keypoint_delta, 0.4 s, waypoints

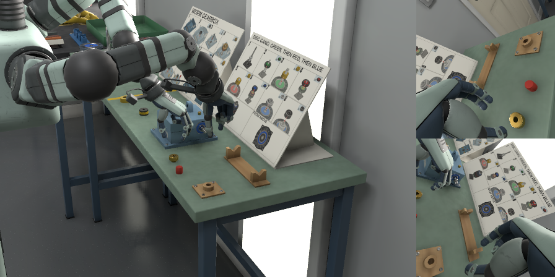R 22 524 1197, 0 100 -1, 52 0 86, 20, tips 13 16 105, 13 62 105, 5 37 62, -9 34 55. L -88 617 1371, -1 100 0, -99 -1 12, 38, tips 13 -14 104, 20 -65 105, 5 -65 105, -9 -34 56. Base. Camera 695, 0 42 91, 100 -1 0

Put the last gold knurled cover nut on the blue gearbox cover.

R499499500503501504498501497t500500500i500500500m500500500r500500499 L498561493497501501506501500t500500500i500500500m500500500r500500500 B500500500
